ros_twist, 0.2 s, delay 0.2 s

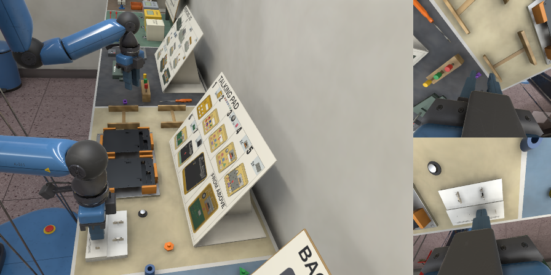R 347 -336 35, 0 1 -100, -1 -100 -1, 0. L 448 264 106, 3 1 -100, -72 -70 -3, 28. Base. Camera 420 -825 667, 25 77 -58, 97 -22 12

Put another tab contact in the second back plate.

right_twist: {linear: {x: 0.041, y: 0.101, z: 0.086}, angular: {x: 0.00, y: 0.00, z: 0.00}}
right_gripper: {position: 0.000}
left_twist: {linear: {x: 0.000, y: 0.000, z: 0.000}, angular: {x: 0.00, y: 0.00, z: 0.00}}
left_gripper: {position: 0.028}
cmd_vel: {linear: {x: 0.000, y: 0.000}, angular: {z: 0.00}}
